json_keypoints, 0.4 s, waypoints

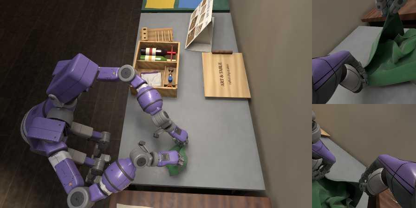R 675 -213 115, 40 9 -91, 90 18 41, 0, tips 17 44 122, 22 56 125, 4 54 124, -12 51 122. L 684 -76 15, 2 0 -100, -97 25 -2, 0, tips 16 -44 122, 21 -58 125, 4 -57 124, -13 -55 122. Base. Camera 656 -617 1202, -9 56 -83, 99 9 -4
{"right": {"points": [627.8, -222.8, 225.1, 666.5, -214.3, 111.4, 684.4, -210.8, 119.5], "thumb": [16.5, 44.2, 122.0], "index": [21.7, 56.5, 125.3], "middle": [3.7, 53.9, 124.2], "ring": [-12.3, 51.0, 121.8]}, "left": {"points": [681.6, -75.7, 135.1, 673.9, -73.3, 15.0, 693.3, -78.4, 15.3], "thumb": [16.0, -44.1, 121.7], "index": [20.6, -57.9, 124.9], "middle": [4.0, -56.9, 124.2], "ring": [-12.7, -54.7, 121.7]}, "base": [0.0, 0.0, 0.000]}

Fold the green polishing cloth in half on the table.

{"right": {"points": [628.6, -221.1, 227.4, 666.9, -213.6, 113.5, 684.8, -209.9, 121.5], "thumb": [17.4, 57.8, 115.8], "index": [20.5, 45.5, 120.8], "middle": [4.1, 49.9, 122.3], "ring": [-12.4, 51.4, 121.8]}, "left": {"points": [681.7, -73.5, 138.3, 673.9, -71.1, 18.1, 693.3, -76.1, 18.4], "thumb": [17.2, -57.4, 116.0], "index": [20.4, -46.8, 120.9], "middle": [4.3, -51.9, 122.4], "ring": [-12.7, -53.2, 121.7]}}
